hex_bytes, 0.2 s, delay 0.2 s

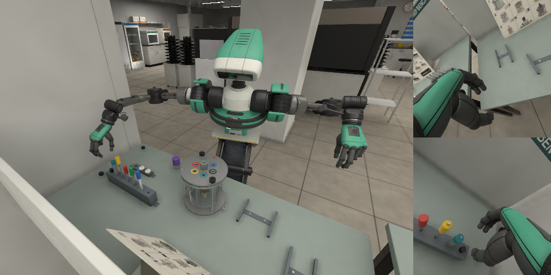R -489 509 735, -1 100 0, -57 -1 -82, 41, tips 15 19 124, 24 75 125, 7 75 125, -10 40 66, -22 40 59. L 502 440 570, -1 100 0, 29 0 96, 46, tips 15 -16 124, 24 -77 125, 6 -77 125, -10 -40 66, -22 -39 60. Base. Camera 703, 0 51 86, 100 1 0

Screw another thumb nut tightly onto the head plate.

64580C9CB8048006DD92D80080080080080080080080080080080080080080080080080080080080080085E800800800800800800800800800800800800800800800800800800
